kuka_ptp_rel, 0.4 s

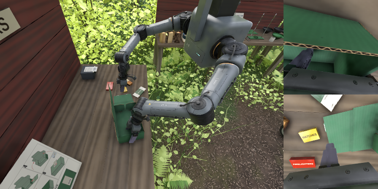R joints 74 20 -94 73 -70 -17 141, 562 -104 66, 14 2 -99, 0 100 2, 0. L joints 69 41 -98 84 -53 -30 127, 573 272 23, 35 10 -93, -3 100 9, 93. Torso joints 448. Base. Camera 626 721 855, -19 -67 -72, -97 25 2

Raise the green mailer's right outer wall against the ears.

R: PTP_REL {A1 0.19, A2 0.05, A3 -0.15, A4 -0.26, A5 -0.61, A6 -0.18, A7 -0.06}
L: GRIP(94.0)
